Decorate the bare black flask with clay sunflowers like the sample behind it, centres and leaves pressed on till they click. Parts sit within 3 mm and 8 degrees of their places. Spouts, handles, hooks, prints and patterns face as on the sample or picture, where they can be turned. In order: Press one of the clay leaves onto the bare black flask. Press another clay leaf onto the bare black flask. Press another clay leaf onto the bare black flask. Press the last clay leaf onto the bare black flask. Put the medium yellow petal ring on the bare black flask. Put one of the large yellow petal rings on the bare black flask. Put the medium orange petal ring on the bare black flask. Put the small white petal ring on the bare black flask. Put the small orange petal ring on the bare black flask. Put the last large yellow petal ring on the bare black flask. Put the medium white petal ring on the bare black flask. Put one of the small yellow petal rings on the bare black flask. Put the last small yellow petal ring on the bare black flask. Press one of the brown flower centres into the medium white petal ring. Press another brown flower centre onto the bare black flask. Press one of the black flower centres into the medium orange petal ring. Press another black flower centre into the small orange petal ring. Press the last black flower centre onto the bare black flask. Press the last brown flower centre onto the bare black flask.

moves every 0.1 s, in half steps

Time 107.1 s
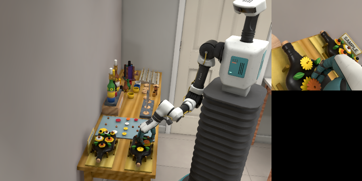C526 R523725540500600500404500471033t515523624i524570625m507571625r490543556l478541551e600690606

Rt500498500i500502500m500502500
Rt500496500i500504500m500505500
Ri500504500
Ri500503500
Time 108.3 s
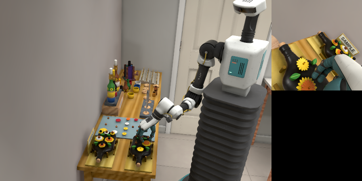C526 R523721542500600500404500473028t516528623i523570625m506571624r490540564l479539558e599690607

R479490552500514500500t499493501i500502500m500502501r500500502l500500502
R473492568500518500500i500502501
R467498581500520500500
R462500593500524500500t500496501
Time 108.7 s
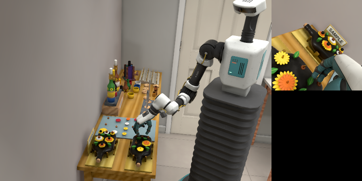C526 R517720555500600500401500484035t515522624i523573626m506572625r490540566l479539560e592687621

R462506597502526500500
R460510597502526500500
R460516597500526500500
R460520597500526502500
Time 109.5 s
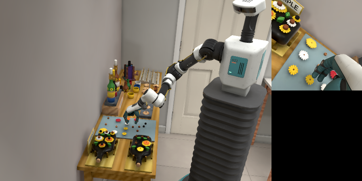C526 R501728595500600500402500520037t515520624i523573626m506573625r490540566l479539560e573662654

R469528575500520500500
R475526560500516500500
R483524544502512500500
R490520528502508500500
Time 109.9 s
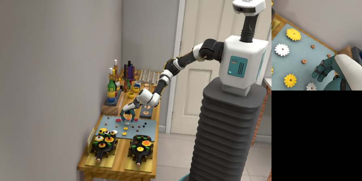C526 R495734608500600500405500531037t515521624i523573626m506573625r490540566l479539560e570657657

R496518514
R498514504500502502500
R500508498
hold
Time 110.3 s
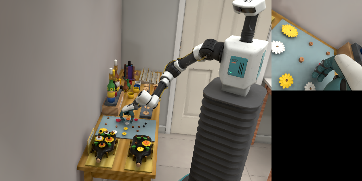C526 R494738610500600500406500533037t515520624i523573626m506573625r490540566l479539560e572660656

hold
hold
R500506498
R500516498
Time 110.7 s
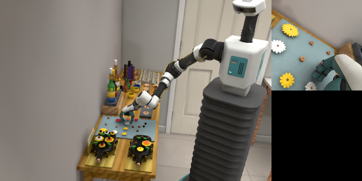C526 R494739610500600500406500533037t515520624i523573626m506573625r490540566l479539560e573661655

R502518498
R502512498
hold
hold
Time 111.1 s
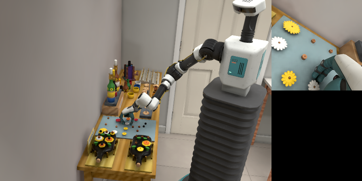C526 R494741610500600500406500533037t515520624i523573626m506573625r490540566l479539560e574664653

hold
Rt500506500i500494499m500496500
hold
Ri500494500m500496500
Rt500505500i500496500m500496500
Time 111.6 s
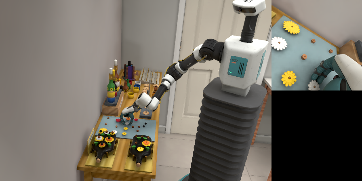C526 R494741610500600500406500533028t515526624i524567625m506569625r490540566l479539560e574664653

Ri500496500m500496500
Rt500499500i500501500m500496500
Rt501503499i500499500m500499500
Rt501508498i500497499m500499499r500500499l500500499
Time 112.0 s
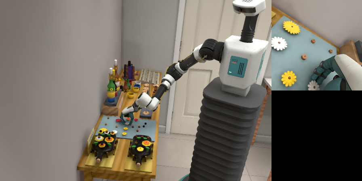C526 R494741610500600500406500533026t515525625i524567626m506566625r490540566l479539560e574664653

Rr500500497l501500497
Rt500506499
R502494498t500506499i499496499m500497499r500500497
R502490498r500500497l500500498
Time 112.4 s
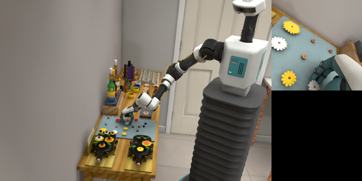C526 R494741610500600500406500533024t515527624i524566625m506567625r490540562l479539557e574664654

R500484498t501506499l500500498
R500478498r500500497l500500498
R502474494r500501498l500501498
R506472488500500498500
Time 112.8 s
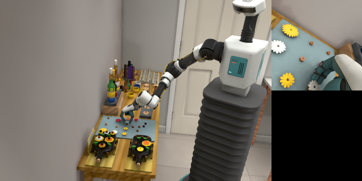C526 R495737610500600500406500533024t515527624i524566625m506567625r490541559l479540554e572660656

R510470476
R519466460r500501499l500501499
R527460440
R533456423
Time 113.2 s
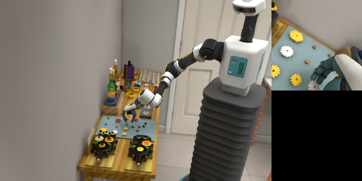C526 R498730601500600500406500533024t515527624i524566625m506567625r490542558l478541553e572660655

R540456409
R544458401
R548460393t501507498
R548466391t501508498r499501499l500500499
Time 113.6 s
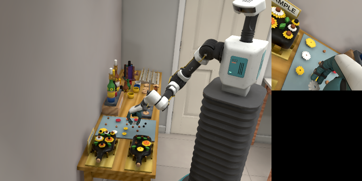C526 R507723581500600500406500533024t515528624i524566625m506567625r490542558l478541553e579675640

R548474395i499495499m500497499
R544484403m500496499r500501498
R537492417l500501499
R531498433
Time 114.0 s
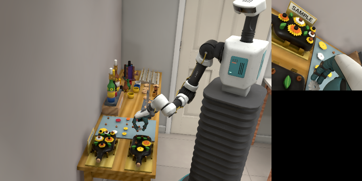C526 R515720563500600500406500533024t515528624i524566625m506566625r490543557l478542552e590687616

R523504450
R515506468
R508508482
R504510494
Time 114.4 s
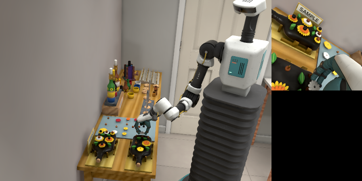C526 R518722557500600500406500533024t515528624i524566625m506566625r490543556l478542551e595689607

hold
R502502500
hold
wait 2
R502500500
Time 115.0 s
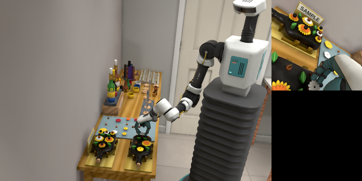C526 R518723557500600500406500533024t515528624i524566625m506566625r490543556l478542551e595689607

R504504500
R504506500
R502506500
R500506500
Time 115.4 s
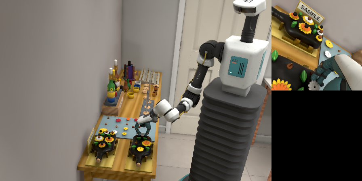C526 R518724557500600500406500533024t515528624i524566625m506566625r490543556l478542551e596689607

R502506498
R502504498
R502504498
Rt500508498
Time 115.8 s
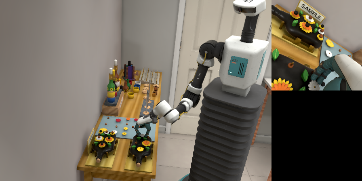C526 R518726557500600500406500533024t515528624i524566625m506566625r490543556l478542551e596689607

R502500500
hold
hold
hold
Rt500504499i500498499m500498499
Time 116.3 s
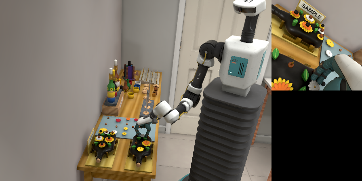C526 R518726557500600500406500533024t515528624i524566625m506566625r490543556l478542551e596689607

Rt501500500i500500501m500499500
Rt500498500i500502500m500502500
Rt500496500i500504500m500504500
Rm500504500
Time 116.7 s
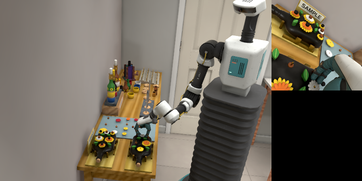C526 R518726557500600500406500533027t515526624i524567626m506568625r490543556l478542551e596689607

Ri500503500m500502500r500500501l500500501
Rr500499502l501498503
Rr500498506l501497505
R502492498r500499504l500499504
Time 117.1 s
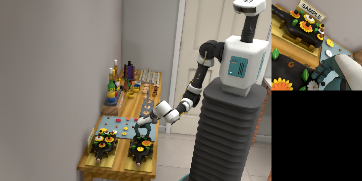C526 R518726557500600500406500533033t514523624i524571626m506570625r490542559l478540554e596689607

R502486498l500500503
R500476502t501498500i500502500m500502500r500500502l500500503
R498470510500502502500l501500502
R494470524500504502500m500502500r500500502
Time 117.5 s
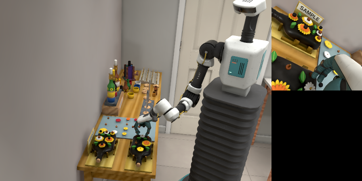C526 R518722558500600500406500533035t515522624i524572626m506572625r490541563l478540558e595689608

R489476540500506500500t500499500r500500502l501500501
R481486560500508500500
R475494578500510500500
R470502593500512500500r500499501l500499501
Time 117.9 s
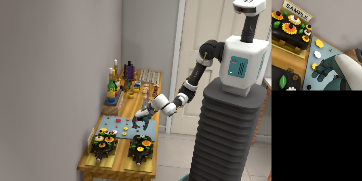C526 R515720567500600500407500537037t515521624i524573626m506573625r490541565l479540559e589686620

R468508603500514500500
R466514607500514500500r500499501
R464520609502514500500
R464524609502516500500
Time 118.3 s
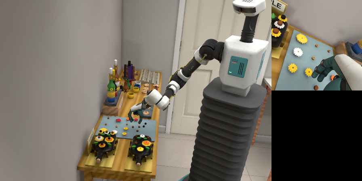C526 R507723591500600500412500547037t515521624i524573626m506573625r490540566l479539560e578673644

R464526609500516500500
R466528605500514500500
R468528599500514500500
R473528584500512500500
